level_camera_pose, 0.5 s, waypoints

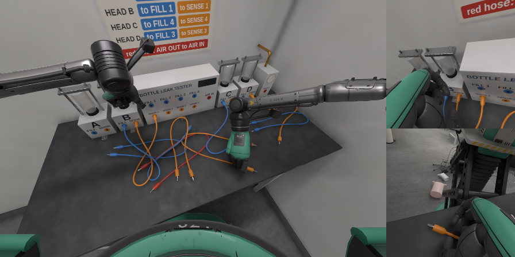R 198 469 210, 34 93 -14, -38 0 -93, 14, tips 17 27 106, 17 67 108, 6 44 74, -10 40 66, -21 39 60. L -193 300 350, 16 96 22, 82 0 -57, 14, tips 17 -27 107, 17 -67 108, 6 -44 74, -10 -40 66, -21 -39 59. Base. Head 0 47. Camera 1348, 0 78 63, 100 0 0
R550617303534593486462500407014t500500500i500500500m500500500r500500500l500500500 L452575338516596522582500443014t500500500i500500500m500500500r500500500l500500500 B500500500 E500500

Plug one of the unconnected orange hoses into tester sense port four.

R554624300535593486462500407014m499500499r500500499 Lt500501500
